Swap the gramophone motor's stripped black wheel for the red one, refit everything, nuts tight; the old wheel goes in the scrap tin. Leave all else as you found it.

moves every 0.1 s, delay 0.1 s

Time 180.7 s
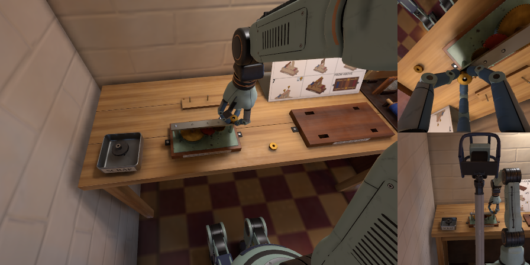C555 R531615345500600500467500594021t500483646i518505646m482509646e548508272

R500500502500554500500
R501500502500554500500
R502500502500553501500m521491489
R502500502500543501500
R502500502500533500500
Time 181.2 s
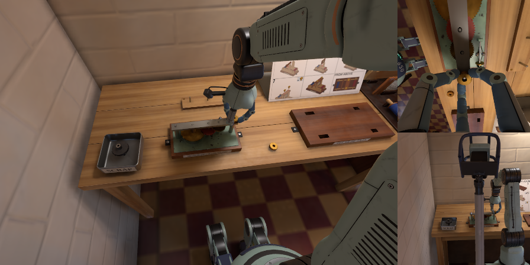C555 R531615345500600500557500582021t500483646i517509646m481506646e548508272

R502500501500529500500
R502500501500526500500
R502500501500520500500
R503500501500513500500
R503500501500510500500
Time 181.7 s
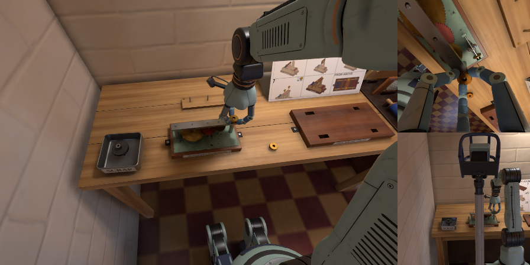C555 R531615345500600500586500551021t500483646i518507646m482508646e548508272

R502500501500509500500i476499489
R502500501500509500500
R503500500500511500500
R503500500500517500500
R503500500500522500500
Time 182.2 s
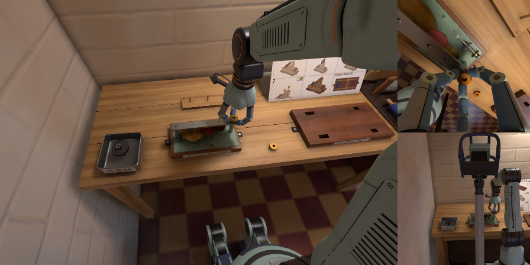C555 R531615345500600500595500531021t500483646i518508646m482508646e549508272

R503500500500519500500
R503500500500513500500
R503500500500510500500i476500489
R503500500500509500500
R503500500500509500500
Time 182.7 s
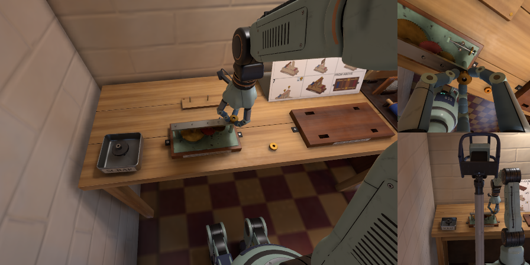C555 R531615345500600500600500507021t500483646i518508646m482508646e548508272

R503500500499510500500
R502500500499510500500
R501500500500497500500i475502489m519487489
hold
hold
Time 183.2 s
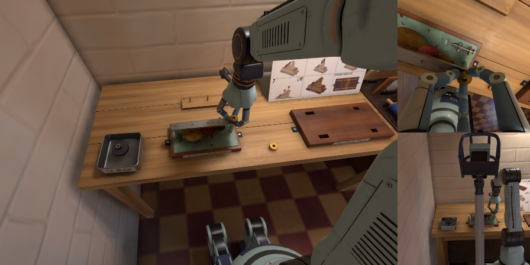C555 R531615346499600500600501501021t500483646i517508646m482509646e548508272

hold
hold
R500500500
Rm519486488
R501500500
hold
R500500500
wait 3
Rt500510495i479500491m518487490
Rt500504498i492499497m508494496
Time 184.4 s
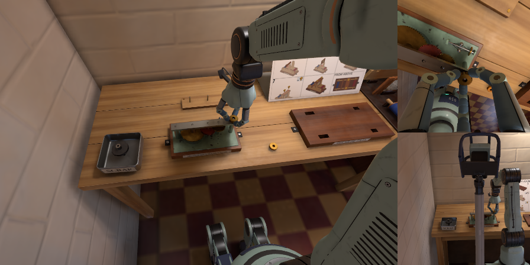C555 R530615346500600500600500501021t500484645i517509646m481510647e548509273

Rt500499500i501500500m499500500
Rt500497500i502501500m498502500
Rt500496500i504503500m496503500
Rt500492500i505505500m495504500
Rt500492501i505505500m497503500
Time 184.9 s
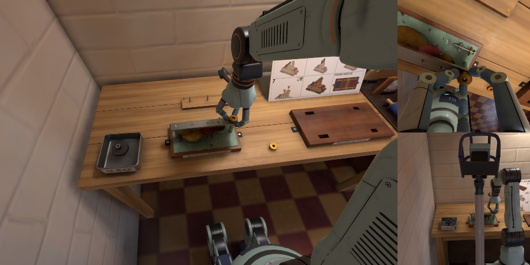C555 R530615346500600500600500501027t500481646i520509646m478511647e548509273

Ri503503500m499501500
Rm501500500
hold
hold
R501495499t500497500i501501500m499501500
R503489499500498499500t500496500
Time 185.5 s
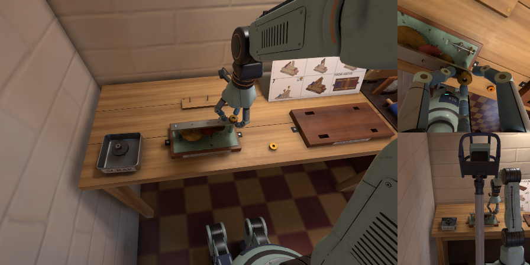C555 R531614345499600500600501501039t500473647i524514646m476514647e548508272

R508484497501489499500t500498500
R515481495501478500500
R528486490500467500500
R539494487500459500500
R544498485500455499500
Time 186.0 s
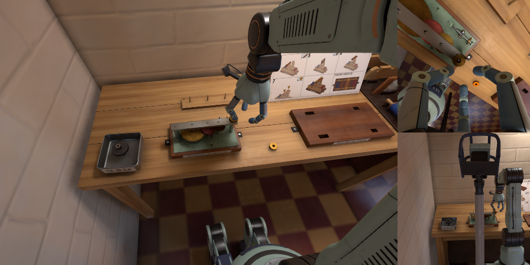C555 R542607341499600501588500547042t500471646i525514646m475514647e551505264

R545501485500455499500
R545504485500455499500
R544509486500455499500
R536521488500455499500
R528533491500457498500
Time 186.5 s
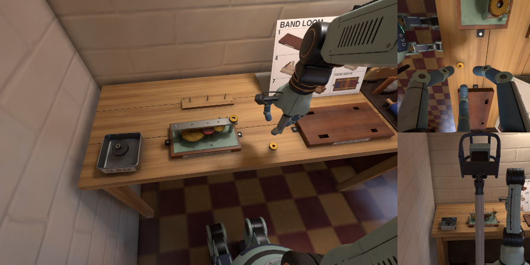C555 R564610334499600500532500595042t500471646i525514646m475514647e552504259

R516539495500466498500
R505538499500478499500
R501532500500489500500
R500523500
R500514499500499499500
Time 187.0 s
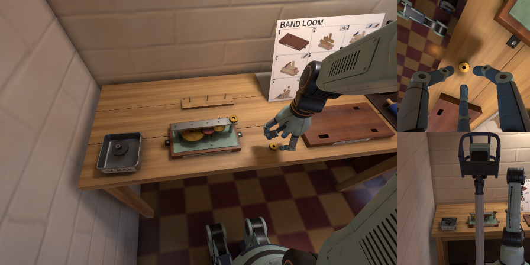C555 R570630332499600500487500599042t500471646i525514646m475514647e555508270

R500506500
R500502501
hold
hold
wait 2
R499504500
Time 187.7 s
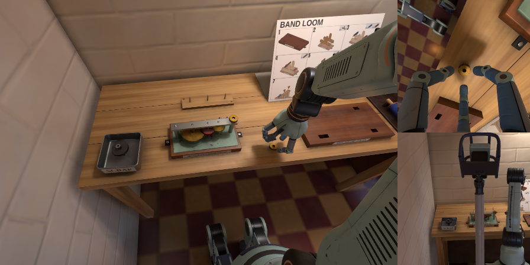C555 R570632332500600500487500599042t500471646i525514646m475514647e555508272

R498509500
R499513500
R499515501
R500511500
R500507500
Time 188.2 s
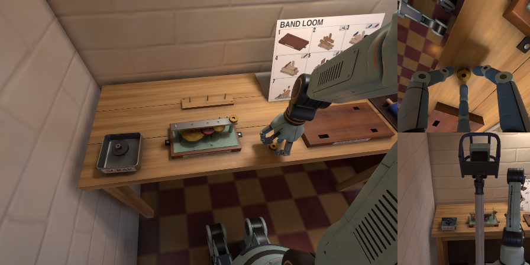C555 R569637332500600500487500599042t500471646i525514646m475514647e555510276

hold
hold
Rt500505500i496498500m505497500
hold
Rt500505500i496498500m505497500
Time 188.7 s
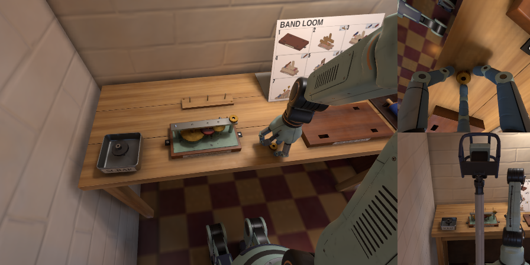C555 R569639332500600500487500599040t500472646i524514646m476514647e555510277

Rt500505500i496498500m505497500
Rt500505500i496498500m505497500
Rt500505500i496498500m505497500
Rt500502500i496497500m503498499
Rt500499500i499499500m501500499
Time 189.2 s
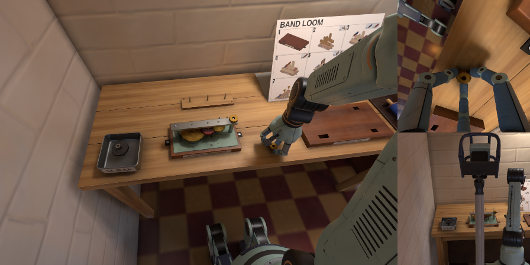C555 R569639332500600500487500599025t500480647i518511647m483510647e555510277

Rt500505498i495497498m507496497
Rt500509496i491495495m512493494
Rt500513495i487493493m515491492
hold
Rt500509496i490494495m512492494
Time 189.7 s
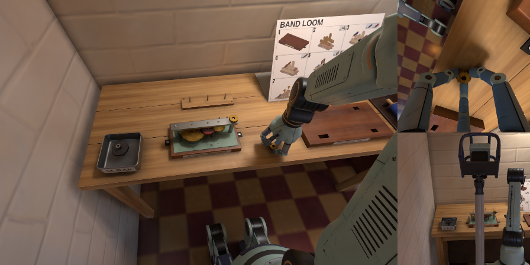C555 R569639332500600500487500599022t500480646i517510646m484510647e555510277

Rt500507497i492495496m510493495
hold
R500499500
R500493500
R500485500500499500500
R500475499500490500500
R500467499500480500500
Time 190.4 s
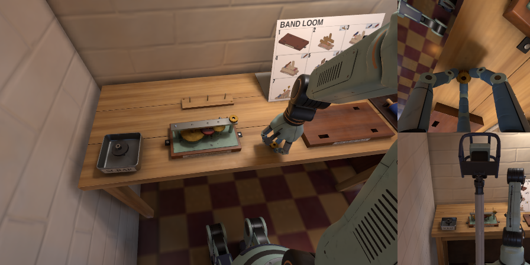C555 R569634332500600500484500599023t500480647i517510646m484509647e555508272

R500458500500470500500
R497452501500463500500t500509496i490495495m511493495
R488454500500460500500t500510496i489494495m512492494
R477459501499460500500t500511495i487493494m513491493
R464472503499459500500m514491493
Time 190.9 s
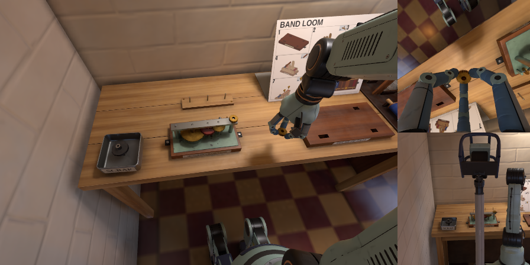C555 R565611332500600500428500570022t500481646i517510646m484509647e552504257

R454487504500460500500i488493494
R449495504500460500500
R448499503500460500500
R449501504500460501500
R448500504500460501500
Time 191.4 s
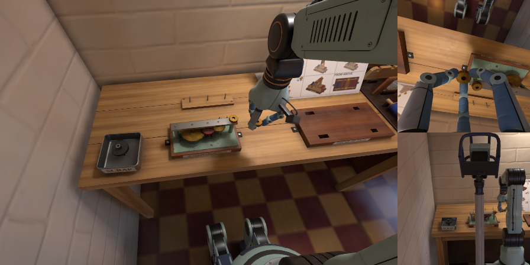C555 R540605334501600500400501500022t500481646i517510646m484509647e552504258

R449500504500461501500
R448500504500460501500
R448500504500460501500
R448500504500460501500
R448500504500460501500
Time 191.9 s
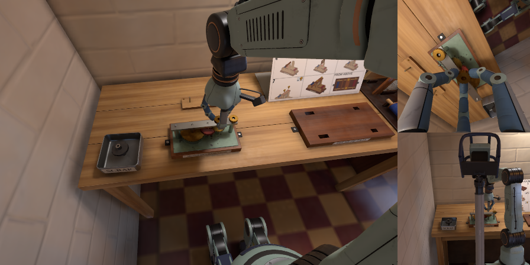C555 R515604336501600500423500437022t500481646i517510646m484509647e548506265

R450501504500460501500
R453503504500460501500
R459505503501460501500
R470509502501460501500
R482513501500462500500
